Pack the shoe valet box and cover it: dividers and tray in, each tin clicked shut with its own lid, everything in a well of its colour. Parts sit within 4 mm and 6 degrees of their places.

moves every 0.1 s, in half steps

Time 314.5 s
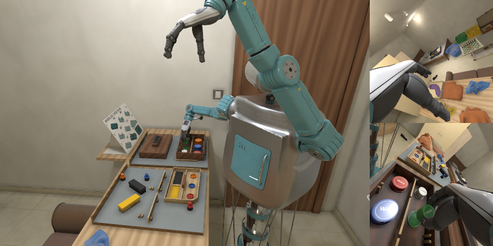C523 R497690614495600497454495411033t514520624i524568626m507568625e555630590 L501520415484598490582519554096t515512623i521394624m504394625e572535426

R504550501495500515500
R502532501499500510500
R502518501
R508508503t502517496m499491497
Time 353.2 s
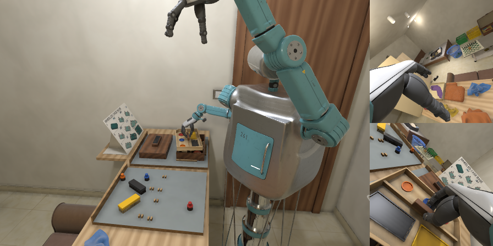C523 R502678609499600500400499496009t515533624i524557625m507557625e586627576 L502507416483598489582520554096t515512623i521394624m504394625e575521428

R549504536500536500500
R530502523500522500500
R510500508
hold
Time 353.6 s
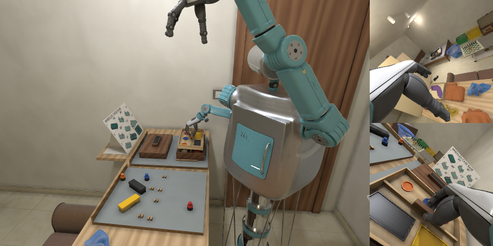C523 R508679614499600500400499509009t515533624i524557625m507557625e590627573 L502507416483598489582520554096t515512623i521394624m504394625e575521428

hold
hold
hold
R497510503502500501500
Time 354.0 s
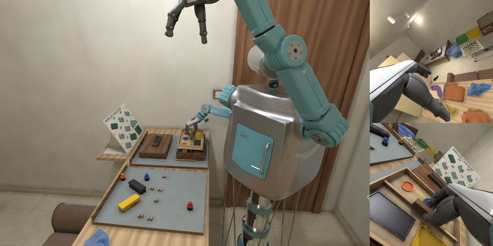C523 R508679614499600500400499509009t515533624i524557625m507557625e590627573 L502507416483598489582520554096t515512623i521394624m504394625e575521428

R494522504504500501500
R495524502
R502518501
R508510494
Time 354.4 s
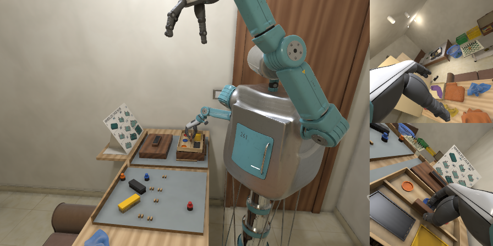C523 R507683614499600502400499509009t515533624i524557625m507557625e589629572 L502507416483598489582520554096t515512623i521394624m504394625e575521428

R513504487
R508508490495500496500
R498514499493500491500
R494522504494500492500
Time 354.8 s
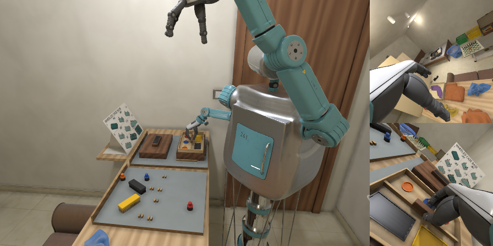C523 R508686613502600498400502509009t515533624i524557625m507557625e589629572 L502507416483598489582520554096t515512623i521394624m504394625e575521428

R496522505
hold
R500502500
hold
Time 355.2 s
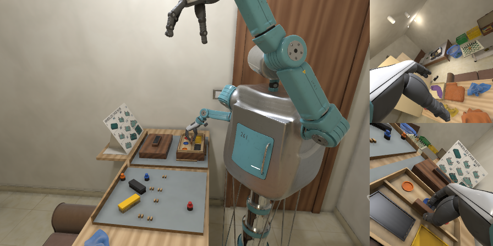C523 R508688613503600498400503509009t515533624i524557625m507557625e587630573 L502507416483598490582520554096t515512623i521394624m504394625e575521428

hold
Rt501512496i499495499m499495498
R500500500t500504499i500498500m500498500
R500498500t500499500i500501500m500501500
R500496500t500499500m500501500
R500494500t500498499i500502499m500502499
R500488500t500498500i500503500m500502500
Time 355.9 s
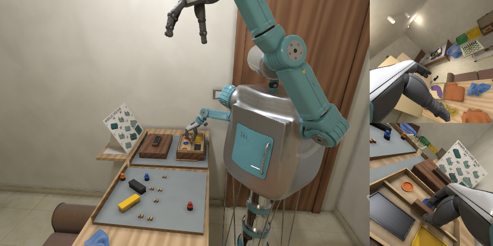C523 R508687613503600498400503509013t515530624i524558625m507559625e587629573 L502507416483598489582520554096t515512623i521394624m504394625e575521428

R496468494t500495500i500507500m500507500
R489452482500502500500t500490500i500512500m500512500
R471462450500506500500t500486500i500516500m500516500
R456484419500510500500t500484500i500518500m499518500
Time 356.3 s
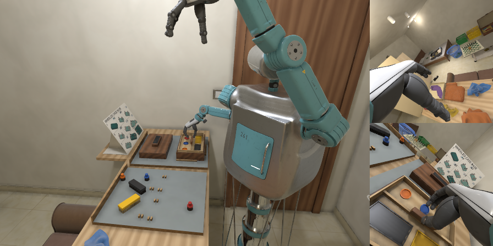C523 R505680608503600498401503511033t515522624i524570625m507570625e589628573 L502507416483598489582520554096t515512623i521394624m504394625e575521428

R447502403500512500500t500489500e486542466
R445512401500512500500t500494500
R445518403499512502500
R447518403499512502500
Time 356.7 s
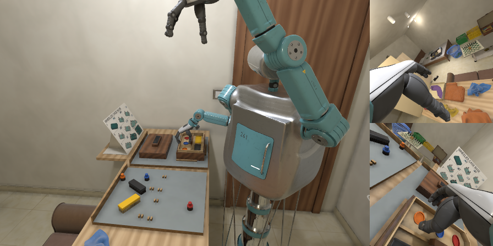C523 R493682588503600498402503520056t515511624i524582625m506582625e585637565 L502507416483598489582520554096t515512623i521394624m504394625e576521428

R447518403500512500500e464542464
R445518403500512500500e462524487
R444518405500510500500e458514506 Le494504498
R448518406499510502500e451520496
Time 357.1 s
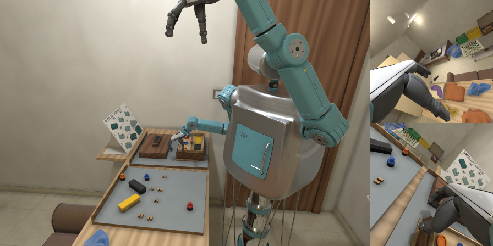C523 R482685567502600498404503528056t515511624i524582625m506582625e576644561 L502507416483598489582520553096t515512623i521394624m504394625e576520428

R447516403499512502500e444532472
R445514403500512500500e435532469
R447512403502512501500e431530459
R447512403502512501500
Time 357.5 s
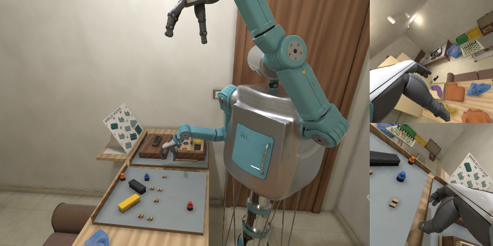C523 R470689546502600499407502537056t515511624i524582625m506583625e563650555 L502507416483598489582520554096t515512623i521394624m504394625e575521428

R447510403499512502500
R447508401500510500500e427518449
R447508401500510500500e423510452
R444506405500512500500e425506440
